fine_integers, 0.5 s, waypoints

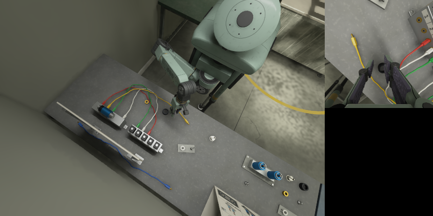R 502 -59 112, 18 -1 -98, 80 -59 15, 28. Base. Camera 835 -5 968, -34 -15 -93, -54 84 7
50225,-5894,11223,27128,13840,2422,2753,0,0,0

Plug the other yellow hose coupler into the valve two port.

46766,1970,9483,26603,17665,1431,2753,18,-7,3
